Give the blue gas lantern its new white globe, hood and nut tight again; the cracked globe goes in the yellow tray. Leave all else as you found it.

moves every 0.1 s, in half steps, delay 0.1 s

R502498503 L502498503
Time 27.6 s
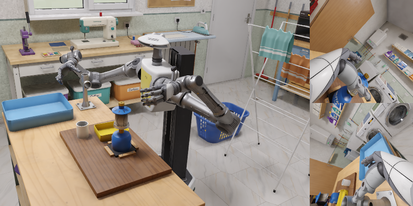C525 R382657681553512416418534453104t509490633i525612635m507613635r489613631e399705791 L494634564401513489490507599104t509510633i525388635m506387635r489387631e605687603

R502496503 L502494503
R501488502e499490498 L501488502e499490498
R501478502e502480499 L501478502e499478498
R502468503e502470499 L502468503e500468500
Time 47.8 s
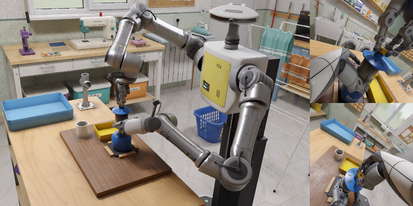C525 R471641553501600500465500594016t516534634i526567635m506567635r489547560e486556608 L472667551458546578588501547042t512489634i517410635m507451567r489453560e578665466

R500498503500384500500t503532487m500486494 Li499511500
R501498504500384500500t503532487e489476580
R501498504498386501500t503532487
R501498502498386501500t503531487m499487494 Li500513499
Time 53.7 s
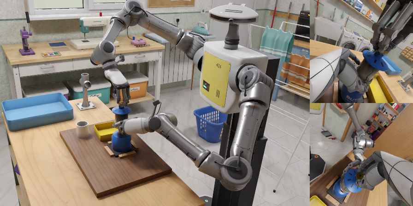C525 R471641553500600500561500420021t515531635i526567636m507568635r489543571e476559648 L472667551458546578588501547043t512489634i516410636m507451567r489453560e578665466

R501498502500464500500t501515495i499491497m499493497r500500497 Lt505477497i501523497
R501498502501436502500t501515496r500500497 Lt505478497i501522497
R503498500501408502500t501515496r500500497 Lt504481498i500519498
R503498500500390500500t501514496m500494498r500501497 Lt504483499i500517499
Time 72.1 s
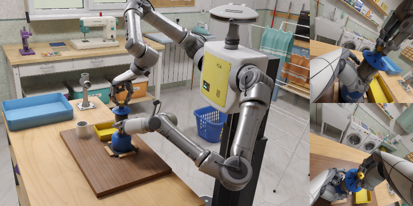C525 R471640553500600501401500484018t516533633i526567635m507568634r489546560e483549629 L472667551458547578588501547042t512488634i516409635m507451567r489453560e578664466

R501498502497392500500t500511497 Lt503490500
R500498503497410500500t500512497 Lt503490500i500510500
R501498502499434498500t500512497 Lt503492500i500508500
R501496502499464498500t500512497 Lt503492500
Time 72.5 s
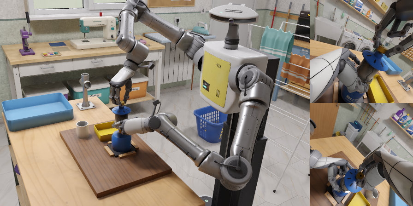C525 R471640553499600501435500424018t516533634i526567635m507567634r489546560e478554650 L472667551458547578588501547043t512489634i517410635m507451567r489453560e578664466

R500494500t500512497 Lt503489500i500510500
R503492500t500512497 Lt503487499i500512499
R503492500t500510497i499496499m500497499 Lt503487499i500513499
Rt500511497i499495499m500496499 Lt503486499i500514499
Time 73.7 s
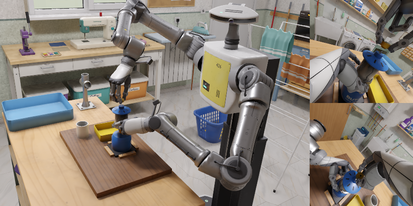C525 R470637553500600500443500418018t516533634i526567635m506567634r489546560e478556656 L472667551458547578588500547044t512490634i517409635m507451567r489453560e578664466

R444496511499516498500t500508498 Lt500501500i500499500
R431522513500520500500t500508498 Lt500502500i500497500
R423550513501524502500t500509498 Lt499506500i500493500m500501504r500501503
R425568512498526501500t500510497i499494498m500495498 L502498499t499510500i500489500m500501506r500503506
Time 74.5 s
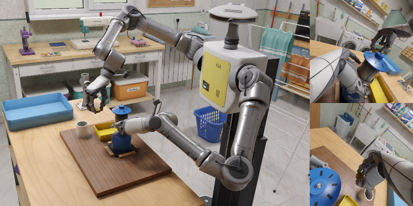C525 R442654557501600500420501440018t516533634i526567635m507567634r489546560e473565652 L473666549458547578588500547060t510500634i516397635m507452576r489457569e579663465

R437590511501526502500t500513496 L526452454496502498500m500501503r500500502
R437592511500526500500t500513496 L525434460492504496500
R437590511498528501500t500513497 L510418483484508492500
R438588513500526503500t500513497 L493412507480510490500
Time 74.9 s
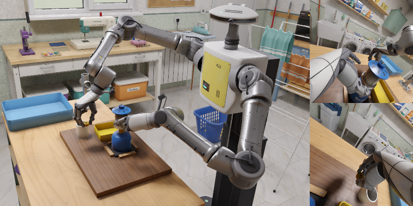C525 R430670559502600500411501454018t516533634i525567635m506567634r489546560e469577645 L478657540459549577588500547059t510500634i516398635m507453580r489457571e583653456

R445580513500524503500t500513497 L482416523480510490500
R455568510500520503500t500513496m500495498 L482432526481508491500
R470544507498514504500t500513496 L488452521486506495500
R482526503500508503500t500513496 L496470515492504496500
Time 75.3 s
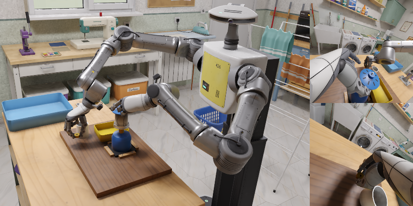C525 R418687561502600500405501470018t516533634i525567635m506567634r489546560e467589639 L475642543468562571591500541059t510500634i516398635m507453580r489457571e569636454

R494510502t500513496 L500484507
Rt499508497i499495498m501497499
Rt499508497
R503498500498500501500t499508498
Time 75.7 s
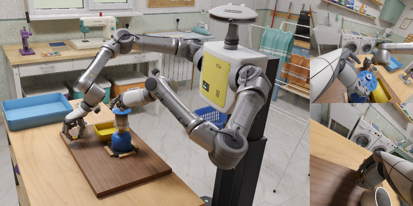C525 R415691561501600500404501473018t516532634i525567635m507567634r489546560e466593637 L474638544470565570592499540059t510500634i516398635m507453580r489457571e565632454

Rt499509498m500497499
Rt499509498
Rt499509498 L502500503t501498500i500503500
R502506503t499509498 L498504511498500501500t501494500i500506500
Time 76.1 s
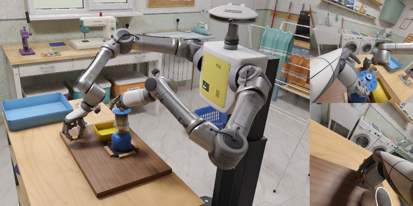C525 R415691561500600499404500473019t516532634i525567635m507567634r489546560e466593637 L474638544470565570592499540059t510500634i516398635m507453580r489457571e565632454

R502514503t499509498 L494510519t502491500i500509500
R501524502t499509498 L489520530t502490500i500510500
R501528502t499509498 L487528537t502489500i500511500
R502522503t499509498 L489528533t502489500i500511500
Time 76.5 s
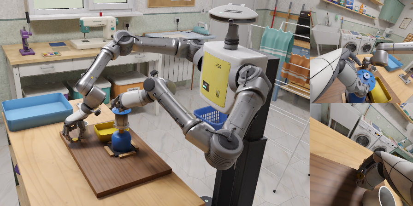C525 R415695561500600500404500473019t516532634i525567635m507567634r489546560e466595636 L472641548470565569592500540044t512490634i517408635m507453580r489457571e562634456

R502512503t499509498i500496499 L492520523t502489500i500511500
Rt499509497 L499508513t500499500i500503500
Rt499510497m500496499 Lt500495500i500506500m500500498r500500498
Rt499509498 Lt500503500i500501500m500500501r500500501
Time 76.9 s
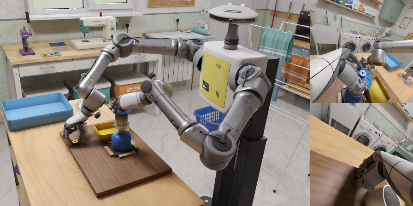C525 R415697561500600499404500473018t516533634i526567635m507567634r489546560e466597636 L471645552470565569592500540029t513481634i517418635m507453580r489457571e558638460

Rt499509498i499495499 Lt500498500i499503500m500500501r500500501
Rt499509498 Lt500501500i499500500r500500501
Rt499511497i498494498m500495498 Lt500495500i500506500m500500499r500500499
Rt499509498i499495499m500496499 Lt500499500i500501500m500499500r500500499
Rt500503500i500499500m500499500 Lt500496500i500504500m500499500r500500501
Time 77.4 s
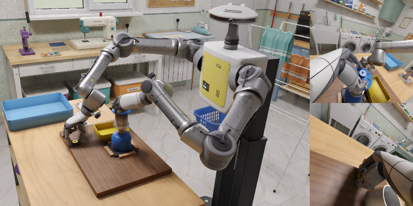C525 R415697561500600499404500473018t516533634i526567635m507567634r489546560e466597636 L471645552470565569592500540027t514480634i516421635m507453580r489457571e558638460

R503498500t500499500i501500500m500501500 Lt501495500i500506500m500500501r500500501
Ri500501500 L501500502t501491500i500510500
Rt500499500i500501500m500501500 Lt502490500i501511500
Rt500499500i500502500m500501500 Lt501490501i500505500
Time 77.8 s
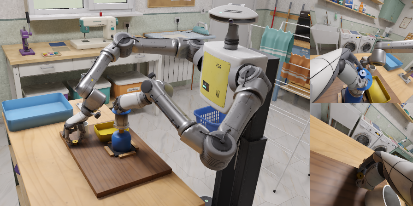C525 R415697561500600499404500473021t515531634i526567635m507568635r489546560e466597636 L471645552470565569592500540017t515474634i516428636m507453580r489457572e558638460

Rt500497500i500504500m500503500 Lt502489500i500501500
Rt499493500i500507500m500508500r500499503 Lt500497499i501506498m500500499r500500499
Rt498490499i500510500m500511500r500498506 Lt501492496i502512496m500500497r500500497
Rt498489500i500512500m500512501r500497507 Lt501489495i503516495m500500496
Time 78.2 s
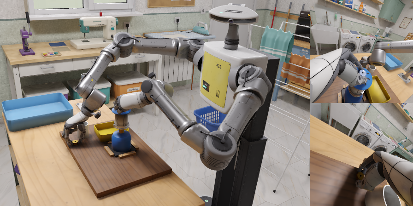C525 R415697561500600499404500473028t515528634i526572635m507572635r489546561e466597636 L471645552470565570592500540011t515469635i516431636m507453580r489457572e558637460

Rt498489500i500512500m500511501r500498507 L501500502t501488496r500500497
Rt498489500i499513500m500511500r500499505 Lt501487497i502514496m500500497r500500497
Rt498489500i499512500m500514500 Lt501487497m500500497r500500497
Rt498490500i500510500m499515500r500500502 Lt501487497m500500497r500500497
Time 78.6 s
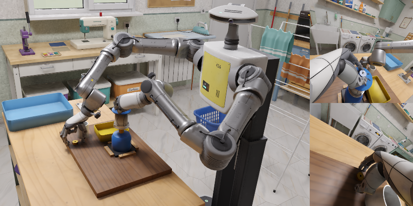C525 R415697561500600499404500473055t513515634i526587635m507586635r489543569e466597636 L471645552470565570592500540010t515469634i518435635m507453576r489457568e558637460

Rt499494500i500506500m499508500 Lt501487497m500500497r500500497
Rm500502500 Lt501487497m500500497r500499497
Rm500498500
L501490502t501487497m500500497r500499497
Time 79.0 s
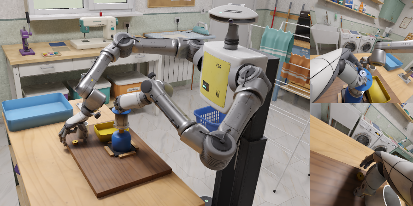C525 R415697561500600499404500473076t511506634i525596635m507598635r489543571e466597636 L471645552470565570592500540010t515469634i518435635m507453572r489456563e558637460

L503478500
R502490503 L504454499t501489497i501511496m500499497r500499498
R504476502 L509434496t501493498i500507498r500498499
R512456503496500498500 L521426485500496503500t501495499i500505499m500499499
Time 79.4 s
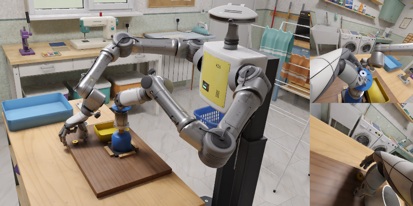C525 R415697561500600499404500473075t511505634i525596635m507597635r489543571e466596636 L471641552470565569592500540010t515469634i518435635m507452569r489455561e557635459

R525438504490500497500e502462526 L538434470501492502500m500500501r500499501
R549428506479500495500e505448551 L555458453500488500500i501506498r500500502
R570426508470500492500 L568482441500486500500t501493499i501508498
R583428512465500489500 L575504433500484500500t501492498i501509497r499500500
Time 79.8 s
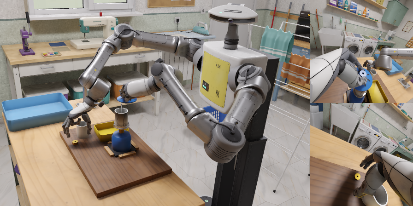C525 R422684561502599489404499473075t511505634i525597635m507597635r489543571e467588642 L479628544465565567589500546011t515470634i517434635m507452569r489454562e562626454

R583430512463500487500 L577516432500484500500t501490498i501510497m500500499r500500499
R583430512463500487500 L569522438499486498500t501489497i502512496e600502467
R583430512463500487500 L557522449499490498500t501487497i502513496r500500499e588500476
R583432512463500487500 L539518465499494498500t501487496m500499499
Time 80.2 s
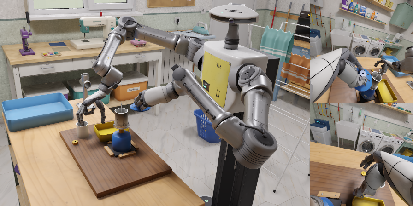C525 R437671562508594467404499473075t511505634i525597635m507597635r489543571e469581661 L492630532458565564584501555010t515470634i517435635m507452568r489454561e582625446

R581434510462500488500 L525512480500496500500t501489497i502511496
R581434510462500488500 L513504493500498500500t501493498i501507498
R580436511465498489500 Lt501495499i501505498m500500501
R571442510467498489500 Lm500501502r500500501
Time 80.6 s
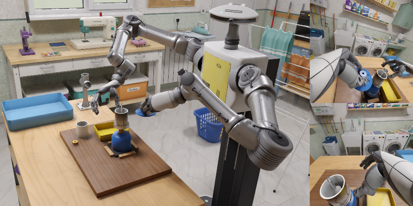C525 R456654563515579441403500474075t511505634i525597635m507597635r489543571e474581678 L497633526456565562582501557011t515470634i517435635m507451568r489454561e592624444

R559452507473498490500
R542466504481500494500
R527478503488500497500
R516490501
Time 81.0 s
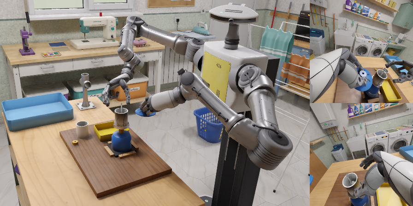C525 R466645564519568430404500474075t511505634i525597635m507597635r489543571e478583688 L497633526456565562582500557011t515470634i517434635m507452569r489454562e592624444

hold
hold
L503498500
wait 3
R502498499
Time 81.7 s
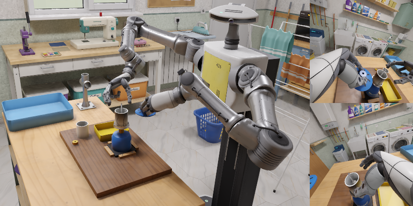C525 R467644564520566428404500474075t511505634i525597635m507597635r489543571e478584689 L497633526456565562582500557011t515470634i517434635m507452569r489454562e592624444

hold
hold
hold
R502504496
R503508490497498500500e492506481
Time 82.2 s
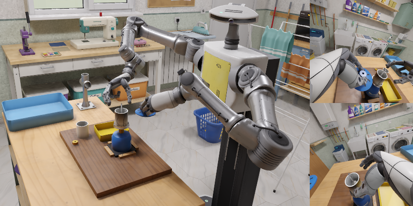C525 R467644564520566428404500473075t511505634i525597635m507597635r489543571e478584689 L497633526456565562582500557011t515470634i517434635m507452569r489454562e592624444

R506518478
R508524470
R511530467
R509528469
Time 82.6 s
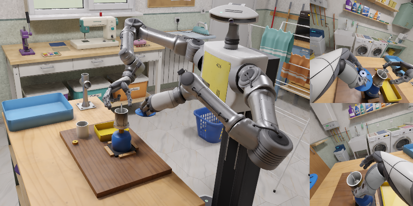C525 R468647560521565427404500472075t511505634i525597635m507597635r489543571e475587684 L497633526456565562582500557011t515470634i517434635m507452569r489454562e592624444

R510522476
R508512484
R506506495
hold
